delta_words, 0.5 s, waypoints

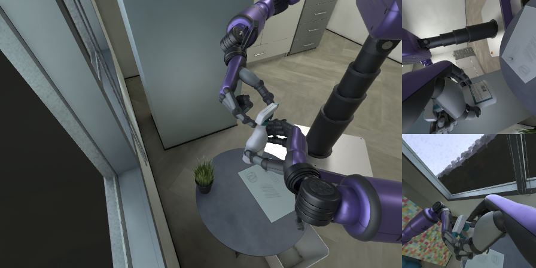R 197 496 526, 63 42 -66, -76 14 -63, 50, tips 26 29 217, 26 135 219, 11 76 130, -17 70 116, -38 68 104. L 212 631 483, -57 46 69, -77 0 -64, 93, tips 26 -23 218, 37 -142 220, 8 -144 220, -22 -134 212, -48 -140 191. Camera 1413, -3 75 66, 100 4 0

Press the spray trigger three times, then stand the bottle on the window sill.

R right 10 down 9 near 9 tipleft 1 close 1t500500500i500500500m500500500l500500500 L right 1 up 2 tipaway 0 close 15t498466495i499520498m501515497r500501500l500499500
